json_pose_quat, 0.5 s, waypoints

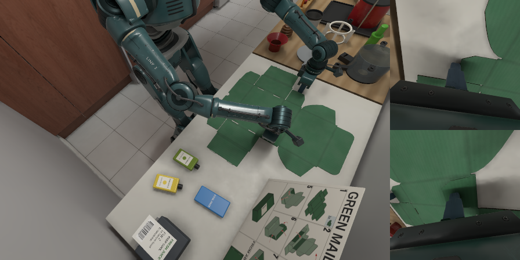R 585 -78 22, 0 36 -93, 1 -93 -36, 0. L 587 192 12, 0 2 -100, 0 -100 -2, 0. Base. Camera 600 -526 710, -35 35 -87, 79 61 -8
{"right": {"position": [0.585, -0.078, 0.022], "rotation": [0.185, -0.983, -0.006, -0.004], "gripper": 0.000}, "left": {"position": [0.587, 0.192, 0.012], "rotation": [0.008, -1.000, -0.002, -0.001], "gripper": 0.000}, "base": [0.000, 0.000, 0.000]}

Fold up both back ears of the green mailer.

{"right": {"position": [0.585, -0.077, 0.018], "rotation": [0.186, -0.983, -0.005, -0.003]}, "left": {"position": [0.587, 0.184, 0.026], "rotation": [-0.034, -0.999, 0.000, 0.001]}}
